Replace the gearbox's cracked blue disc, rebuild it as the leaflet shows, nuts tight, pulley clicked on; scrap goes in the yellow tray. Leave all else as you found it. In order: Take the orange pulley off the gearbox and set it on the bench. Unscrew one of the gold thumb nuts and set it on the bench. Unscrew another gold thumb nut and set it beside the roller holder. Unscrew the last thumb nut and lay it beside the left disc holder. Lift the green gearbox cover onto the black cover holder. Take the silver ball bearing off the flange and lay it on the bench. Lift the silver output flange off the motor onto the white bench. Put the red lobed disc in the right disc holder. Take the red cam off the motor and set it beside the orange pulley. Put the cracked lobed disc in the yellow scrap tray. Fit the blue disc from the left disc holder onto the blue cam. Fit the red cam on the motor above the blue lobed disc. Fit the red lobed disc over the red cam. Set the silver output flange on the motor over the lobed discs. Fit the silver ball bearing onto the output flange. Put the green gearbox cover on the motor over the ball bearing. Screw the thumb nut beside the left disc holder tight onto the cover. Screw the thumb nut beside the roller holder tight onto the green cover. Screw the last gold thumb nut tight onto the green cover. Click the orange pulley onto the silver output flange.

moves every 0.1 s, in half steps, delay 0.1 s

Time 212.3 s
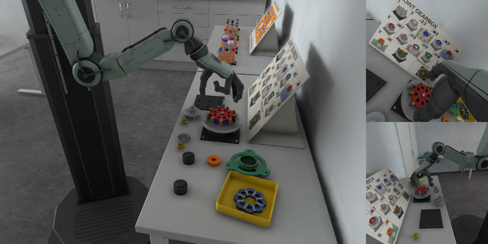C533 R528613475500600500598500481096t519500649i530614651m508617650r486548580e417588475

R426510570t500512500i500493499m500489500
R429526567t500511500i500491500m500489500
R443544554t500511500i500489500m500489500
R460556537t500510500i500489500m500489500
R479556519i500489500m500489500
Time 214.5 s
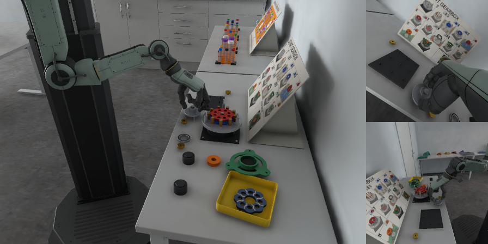C533 R506637495500600500598500481044t519525649i531588650m508588650r486548580e394590474

hold
hold
Rt500503500i500496500m500497500
Rt500505500i500495500m500495500
Ri500495500
Rt500504500i500495500m500495500
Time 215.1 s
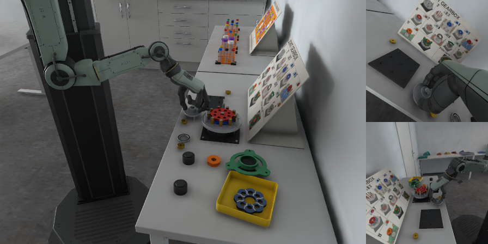C533 R507638495500600500598500481039t520527649i531585650m508585650r486548580e393590474

Rt500504500i500495500m500495500
Rt500504500i500495500m500495500
Rt500504500i500495500m500495500
Rt500499500i500495500m500495500
Rt500501500i500499500m500499500
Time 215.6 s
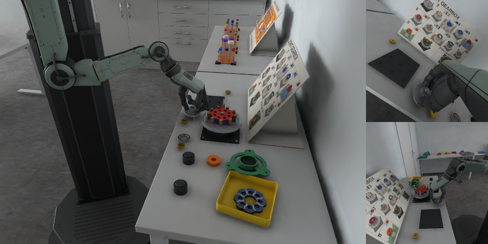C533 R507638495500600500598500481027t520532649i531578650m508578650r486548580e393590474

Rt500509498i500497499m500497499r500500499
Rt501517496i499495498m500496498r500500496
Rt502520494i499493497m499493496
Rt502518495i499492497m499492496r500500496
R500498500t502518495i499491497m499490496r500500497
